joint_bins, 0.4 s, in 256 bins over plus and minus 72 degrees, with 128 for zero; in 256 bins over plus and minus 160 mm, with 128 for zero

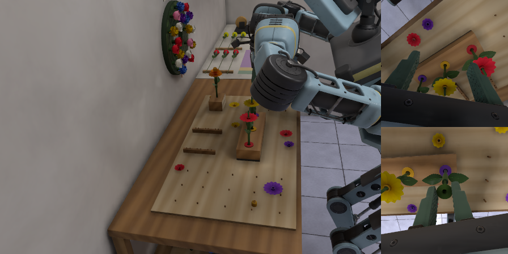R joints 135 31 -84 112 99 -96 -108, 458 -99 1004, 12 1 -99, 17 -99 1, 22. L joints 145 26 -85 117 -63 93 -134, 368 61 1043, 0 -1 -100, 73 68 0, 71. Torso joints 356. Base. Camera 332 1062 1545, 28 -80 -53, -96 -26 -10

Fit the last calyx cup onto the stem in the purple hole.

126 128 127 129 125 130 129 36 128 128 128 128 128 128 128 164 128 128 128 128
